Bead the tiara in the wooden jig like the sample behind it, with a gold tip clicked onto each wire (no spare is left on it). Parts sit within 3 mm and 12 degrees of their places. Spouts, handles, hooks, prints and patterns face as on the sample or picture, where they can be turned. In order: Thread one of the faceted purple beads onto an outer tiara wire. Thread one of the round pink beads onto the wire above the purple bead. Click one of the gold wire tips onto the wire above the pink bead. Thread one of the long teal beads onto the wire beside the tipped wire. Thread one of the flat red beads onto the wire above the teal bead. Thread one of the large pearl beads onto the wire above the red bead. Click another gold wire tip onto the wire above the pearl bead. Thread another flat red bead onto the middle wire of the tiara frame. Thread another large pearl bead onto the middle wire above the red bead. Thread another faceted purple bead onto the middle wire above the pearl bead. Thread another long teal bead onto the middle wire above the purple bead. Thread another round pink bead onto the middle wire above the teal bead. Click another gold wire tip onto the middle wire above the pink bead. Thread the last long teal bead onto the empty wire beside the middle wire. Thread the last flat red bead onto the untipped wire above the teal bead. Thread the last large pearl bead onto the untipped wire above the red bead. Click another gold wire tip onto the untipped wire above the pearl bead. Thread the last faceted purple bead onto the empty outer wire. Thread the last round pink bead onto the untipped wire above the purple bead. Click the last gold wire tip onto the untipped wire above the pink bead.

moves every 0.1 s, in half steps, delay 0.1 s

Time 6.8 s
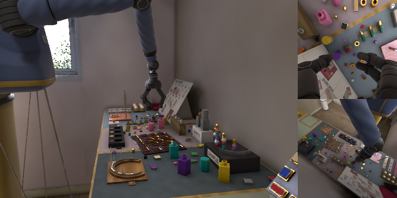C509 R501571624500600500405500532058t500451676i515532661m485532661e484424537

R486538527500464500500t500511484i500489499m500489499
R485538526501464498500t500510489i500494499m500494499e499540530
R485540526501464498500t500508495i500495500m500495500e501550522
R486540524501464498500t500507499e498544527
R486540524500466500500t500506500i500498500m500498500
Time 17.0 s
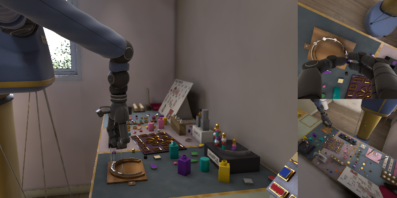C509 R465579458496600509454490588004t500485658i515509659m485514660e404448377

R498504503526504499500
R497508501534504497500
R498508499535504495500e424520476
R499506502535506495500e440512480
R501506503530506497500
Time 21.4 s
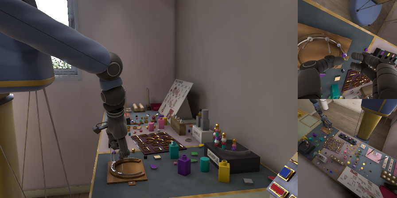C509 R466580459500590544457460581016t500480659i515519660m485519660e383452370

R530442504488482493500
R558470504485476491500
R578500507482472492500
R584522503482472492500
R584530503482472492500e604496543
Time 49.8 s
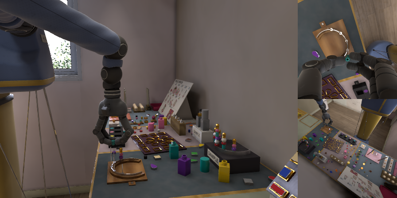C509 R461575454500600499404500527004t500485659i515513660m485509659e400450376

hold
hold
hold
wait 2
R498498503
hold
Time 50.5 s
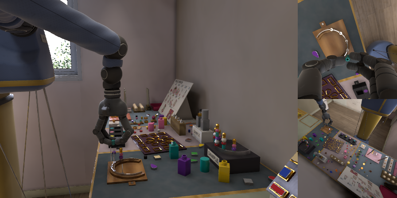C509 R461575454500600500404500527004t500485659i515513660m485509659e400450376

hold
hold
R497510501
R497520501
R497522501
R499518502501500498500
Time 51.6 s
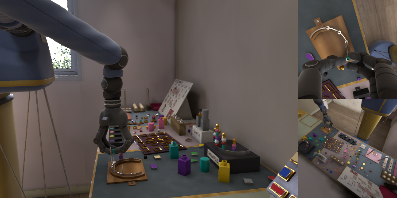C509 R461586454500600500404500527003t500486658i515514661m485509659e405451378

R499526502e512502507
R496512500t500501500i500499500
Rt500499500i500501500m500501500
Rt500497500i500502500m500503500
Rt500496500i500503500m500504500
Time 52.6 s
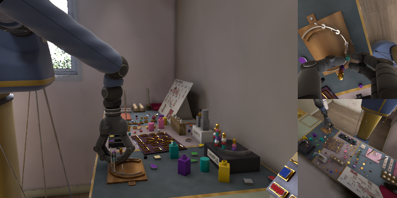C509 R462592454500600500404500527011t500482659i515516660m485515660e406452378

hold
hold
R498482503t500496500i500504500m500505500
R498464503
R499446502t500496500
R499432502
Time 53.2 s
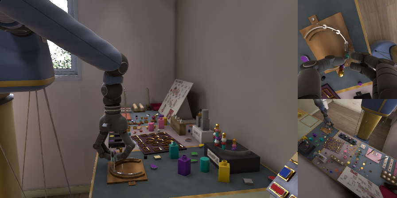C509 R461587454501600500404500527018t500479659i515519660m485520660e403451377

R498420503499496502500
R499418509499490502500
R506440536500480500500
R512468565500472500500
R515494584499466502500
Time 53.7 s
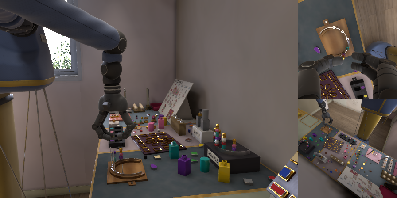C509 R462569458501600501401501517020t500478659i515520660m485521660e405449378

R519508590499464502500
R519512590500464500500e596490550
R515512588500462500500e589486553
R513512587500462500500
R513514587500462500500
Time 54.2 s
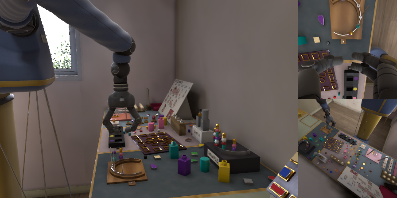C509 R467572482500600500402500482020t500478659i515520660m485521660e432446393

R515514588500462500500
R517512589501464498500e576502564
R515512588501464498500e572500566
R515512588500462500500
R515514588500462500500
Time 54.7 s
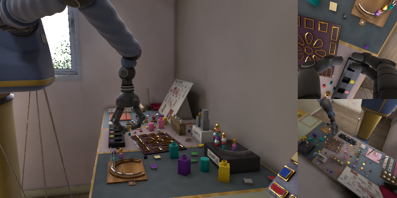C509 R472577506500600499414500449020t500478659i515520660m485521660e454447413

R517514589502462501500
R515512588503462499500e555506572
R515512588501464498500
R515512588500464500500
R515514588500462500500
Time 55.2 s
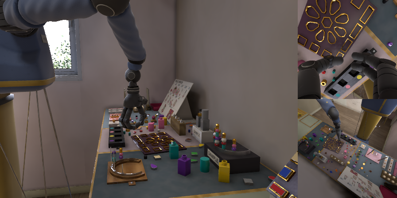C509 R476581529500600499437500423020t500478659i515520660m485521660e471449436

R515514588501462498500
R515514588501462498500e540510582
R515514588500462500500e539504584
R515516588500464500500
R514520583501466498500
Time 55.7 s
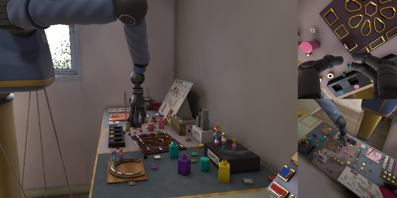C509 R481586553500600499468499405020t500478659i515520660m485521660e482451461

R513522575501468498500
R509520554501476498500
R505518535501486498500
R500510516
hold
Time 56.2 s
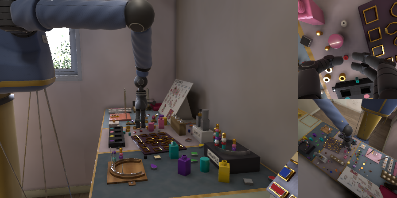C509 R484592568500600499490499401020t500478659i515520660m485521660e486455474

hold
hold
R499498502500498500500
hold
R497498501500500500500
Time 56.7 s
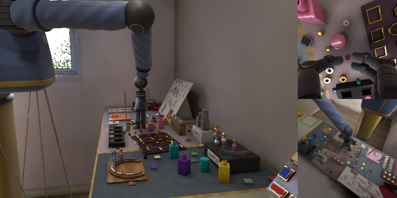C509 R484592568501600500491500400020t500478659i515520660m485521660e486455474

hold
hold
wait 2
R497506501
R497516501
R497522501
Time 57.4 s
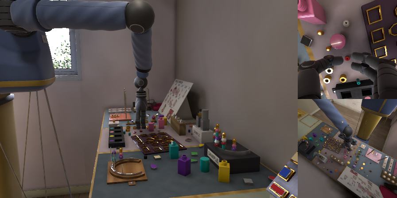C509 R484594568500600500490500400020t500478659i515520660m485521660e485457474

R497522501
R497518501
R497514501e500504500
Re500500500
R497502501
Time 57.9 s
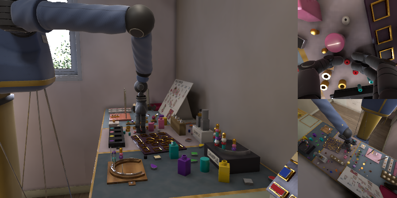C509 R484599568500600500490500400020t500478658i515520660m485521660e485459475

Rm500500501
hold
Rt500500501i500501501
R497500501
Rt500504501i500497501m500496501
R497500501t500505500i500495500
Rm500495500
Rt500504500i500495500m500495500
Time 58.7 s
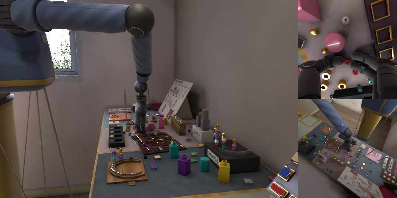C509 R484598568500600500490500400013t500482658i515517660m485517660e485459475

Ri500495500m500495500
Rt500498500i500495500m500500501
Ri500495500m500501500
Ri500495500
Rt500501500i500501500m500499500
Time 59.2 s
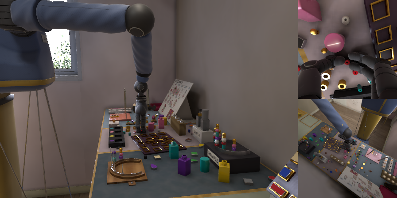C509 R484599568500600500490500400008t500482658i515510660m485515660e485459475

Rt500502500i500501500
hold
Rt500502500i500500499m500498500
hold
hold
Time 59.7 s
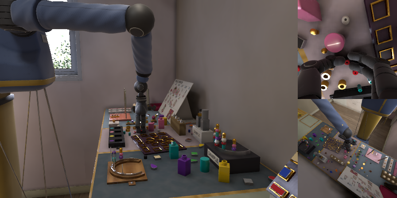C509 R484599568500600500490500400007t500483658i515510659m485515660e485459475

R497488501
R497476501
R497466501500502500500m500498499
R496458495500506500500t500502499
R494448475500514500500
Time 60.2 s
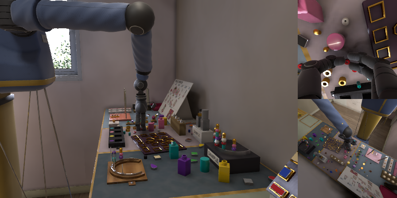C509 R483594568500600500489500401006t500483658i515510659m485514660e485455473

R489442452500520500500
R482448429500526500500
R479460411500532500500e466476408
R477472402499534502500
R478478401499534502500
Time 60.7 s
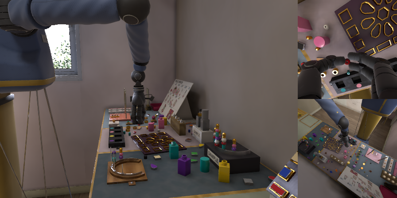C509 R480581550501600500467501406006t500483658i515510659m485514660e478448451

R479484399499532502500
R479488399499532502500
R477490398500534500500e438494400
R477488398498534499500
R477486398497532501500
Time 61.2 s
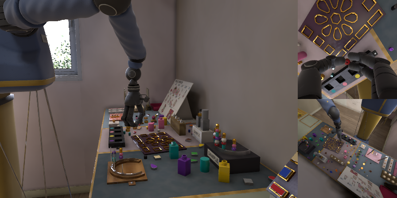C509 R475578522501600501439501421006t500483658i515510659m485514660e462446423

R479486399499532502500
R476490400500532500500
R477490398500534500500e409498411
R477488398497534501500
R478486401497532501500
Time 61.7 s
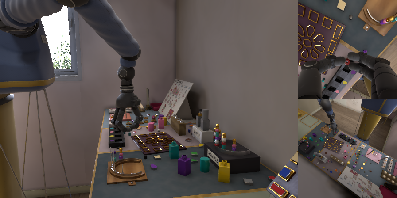C509 R470575494500600501417501444006t500483658i515510659m485514660e438446398

R476488400500532500500
R479490399500534500500
R479492402498534499500
R480492409498532499500
R480496416497530501500
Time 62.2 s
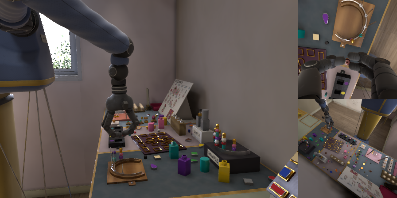C509 R465573466501600501404501472006t500483658i515510659m485514660e410449380

R482500424499530502500
R488506446500522500500
R492510467498514499500
R495506488
R497500498498502499500
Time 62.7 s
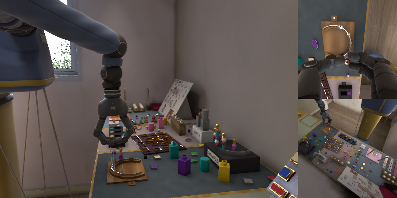C509 R462575451500600500400500492006t500484658i515510659m485514660e398450375

hold
hold
hold
hold
hold
R497506501
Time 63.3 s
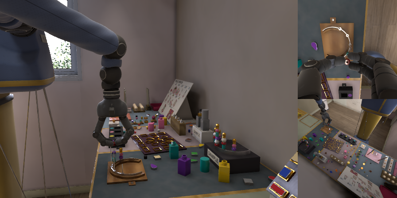C509 R461575450501600500400501492006t500483658i515510659m485514660e397450375

R497516501
R496520502
R497518501
R497514501
R497512501
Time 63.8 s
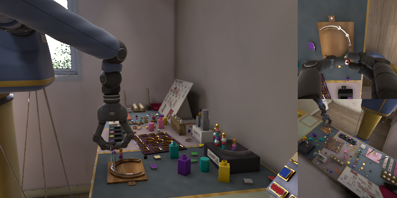C509 R461580450500600500400500492006t500483658i515510659m485514660e399451375

R496518502
R496526502
R496526502
R499518502t500501500
R499508502m500499500
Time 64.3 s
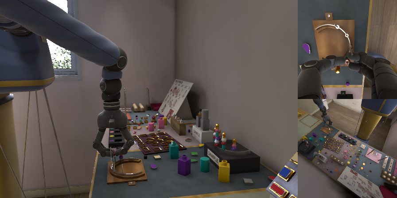C509 R461586451500600500400500492006t500484658i515510659m485514660e401451376

Rt500499500i500501500m500501500
Rt500498500i500503500m500502500
Rt500496500i500504500m500504500
Rt500496500i500504500
Rt500498500i500506501
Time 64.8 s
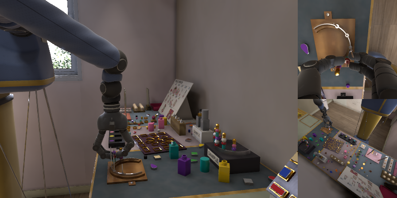C509 R461587451500600500400500492011t500481659i515512659m485517660e401452376

hold
hold
hold
R497482501t500498500i500503501m500502500
R498466503
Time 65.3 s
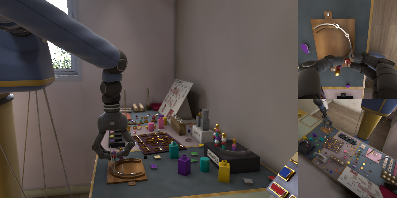C509 R461587450500600500400500492016t500480659i515518660m485518660e401451376

R501452517t500499500
R505448535
R513462568499504502500i500501500
R520480596499506502500
R525492610500510500500e613482553
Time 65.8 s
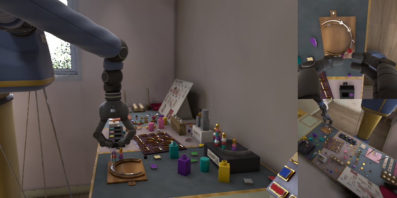C509 R463577461501600500400501494019t500478658i515520660m485520660e411450381

R523496609500512500500e611478559
R523494614500514500500e613484567
R520498614500516500500e608496573
R521500610501518498500e596500573
R522500608503516499500e591498575
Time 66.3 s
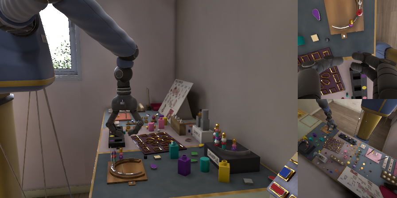C509 R470577490500600499400500507020t500478659i515521660m485520660e442447401

R522498608502516501500
R522498611500516500500
R522500611501516498500
R522498611501516498500e571506589
R522498608503516499500e565504590
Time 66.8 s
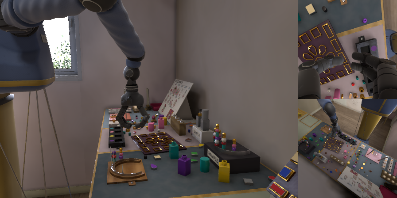C509 R476577520500600499403500523020t500478659i515521660m485520660e465447427

R521498610500516500500
R522500608500516500500
R522496611501516498500
R521500610501518498500e543510596
R522500608501518498500e540508598
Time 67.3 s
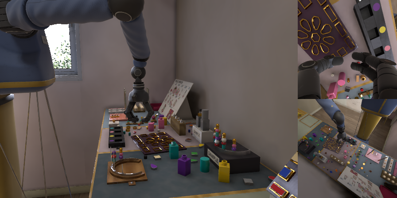C509 R482578550500600499407500537020t500478659i515521660m485520660e480450455

R523498609501516498500e534510599
R519502609503516499500e529516596
R523496609503516499500
R522500608501516498500
R523496609501516498500
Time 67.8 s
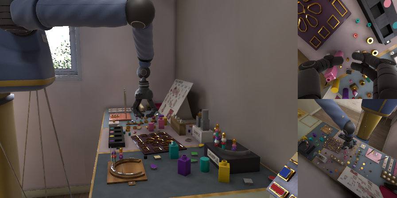C509 R489578579500600500414500552020t500478659i515521660m485520660e487452483

R520500607501516498500
R521500610501516498500e509512606
R521500610501516498500
R522498608501516498500
R520500607501516498500
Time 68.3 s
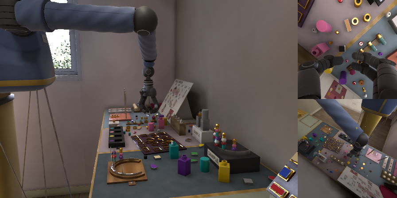C509 R495579609500600500424500564020t500478659i515521660m485520660e489456512

R522498608501516498500e492508607
R522500608501516498500e489482621
R523498609501516498500e482480620
R523496609502516497500
R521502606501518498500
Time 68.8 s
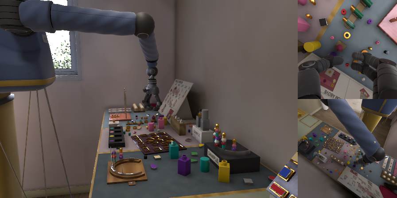C509 R502579638499600500434500575020t500478659i515521660m485520660e485454543

R520506603501518498500
R518512599501516498500
R518520592500514496500
R514534578500512496500
R513542561502510497500
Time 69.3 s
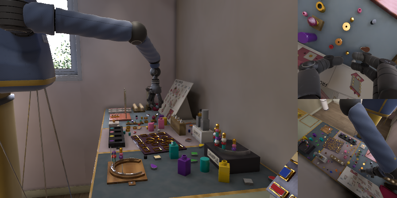C509 R507584665499600499446500584020t500478659i515521660m485520660e473462571

R506542536501508498500
R502534515
R499520502501502498500
hold
hold
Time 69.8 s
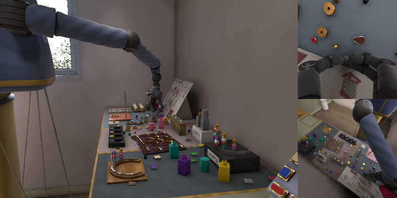C509 R509593672500600499451500587020t500478659i515521660m485520660e467469579

hold
hold
hold
R499498497
hold
R498498496
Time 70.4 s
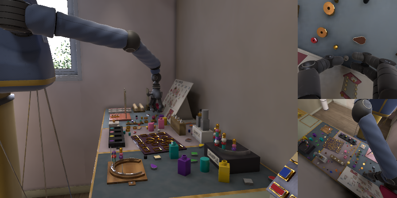C509 R509593672500600500451500587020t500478659i515521660m485520660e468469579

hold
hold
hold
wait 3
R498506499
R501516498
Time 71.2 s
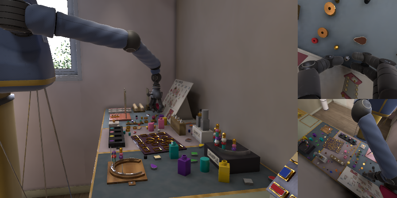C509 R509593671500600500451500587020t500478659i515521660m485520660e468469578

R501524498
R500526500
R497522501
R498514499
hold
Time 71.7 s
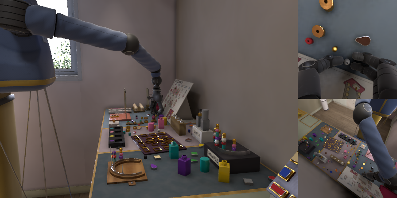C509 R509599672500600500451500587019t500478658i515520660m485520660e466473580

hold
hold
R498500499t500504500i500496500m500496500
Rt500505500
Ri500496500m500496500
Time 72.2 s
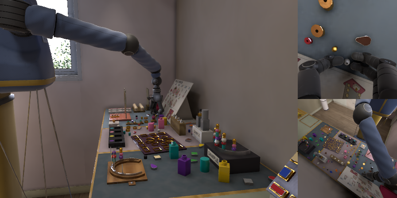C509 R509599672500600500451500587014t500481658i515518659m485518659e466473580

Rt500503501i500496501m500496501
Rt500503501i500496501m500496501
Rt500498500i500496500m500501500
Ri500495500
Ri500495500
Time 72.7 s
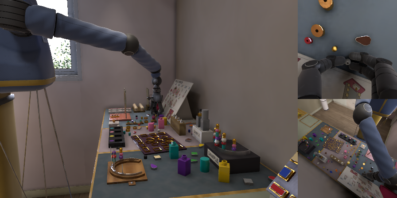C509 R509599672500600500451500587009t500482658i515512660m485516660e466473580

R497500498
Ri500496501
Rt500502500i500501500m500499500
Rt500503500i500501500
hold
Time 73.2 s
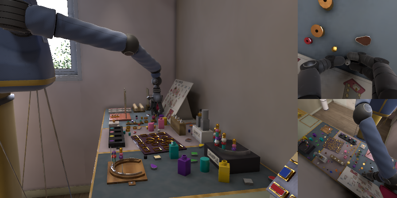C509 R509599671500600500451500587007t500483658i515509659m485516659e466473580

hold
R497488498i500499500m500498500
R497476498e502482501
R498462496
R495454488t500502499
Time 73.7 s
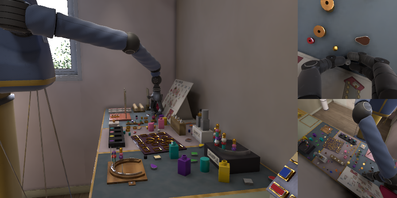C509 R509595671500600500451500587006t500484658i515508659m485516660e468469579

R490446466500498500500
R483444439500496500500
R479452413500494500500m500498499
R474466399499492502500t500501500
R474478391499492502500
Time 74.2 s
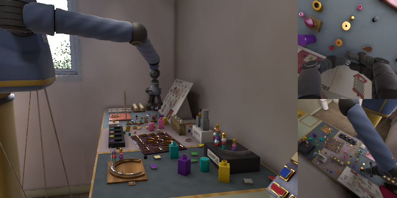C509 R505583654501600500447501585005t500484658i515508659m485516660e480460555

R474486391499492502500e534484392
R472492390498490503500e526486397
R472494390498490503500e521490394
R472496390499492502500e517492396
R472494390499492502500e512492398
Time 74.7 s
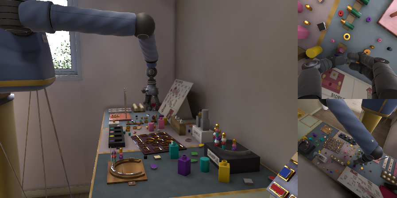C509 R499580624501600500440501580005t500484658i515508659m485516660e488455524

R474492391499492502500e507490397
R472494390499490502500e504492400
R471494392498490503500e499496397
R473490393499492502500e495490399
R474494391499492502500e490490399
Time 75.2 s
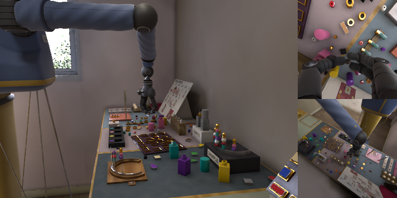C509 R492579594501600500434500575005t500484658i515508659m485516660e489451495

R474492391499490502500
R473494393499490502500
R473494393497492501500
R473492393497492501500e472490398
R473492393499492502500e469486400
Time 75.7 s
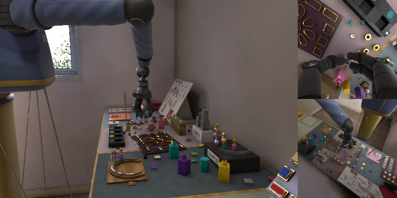C509 R486577565501600500428500569005t500484658i515508659m485516660e484448467

R473490393499492502500
R473490393499492502500
R471494392499490502500
R473492393497490501500e448494399
R473492393498492499500e439490399
